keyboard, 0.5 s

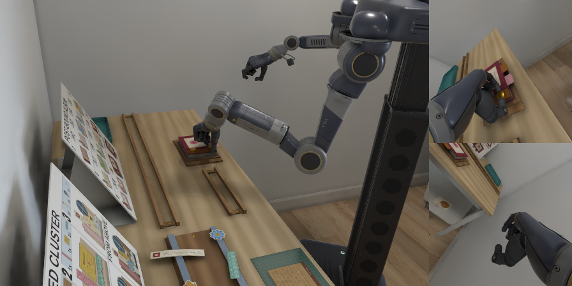R 183 498 1656, -28 93 24, -93 -20 -32, 20, tips 16 23 106, 17 72 107, 6 44 74, -10 40 66, -21 39 59. L 8 607 1177, 0 100 0, 38 0 -92, 7, tips 17 -30 107, 18 -62 108, 7 -43 67, -9 -40 59, -21 -40 54. Base. Camera 639, 2 44 90, 100 -4 0

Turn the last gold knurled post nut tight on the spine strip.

R> x1 L> f1 w2 e26 x7 middle 0 -1 -3 ring 0 -1 -1 little 0 0 -1
